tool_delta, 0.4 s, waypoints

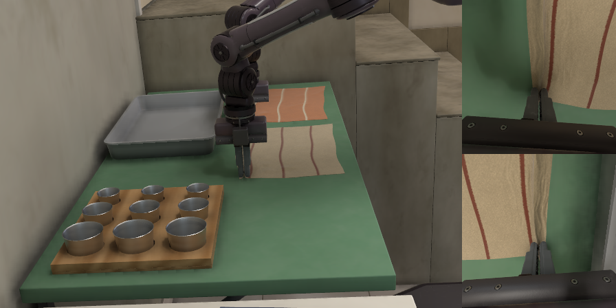R 7 543 1608, -1 100 0, -100 -1 6, 3. L -14 543 1303, -1 100 0, 100 1 -6, 3. Base. Camera 556, -3 36 93, 100 8 0

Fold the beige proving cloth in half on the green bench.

R499496504501500500497 L500504504500500500497 B500500500
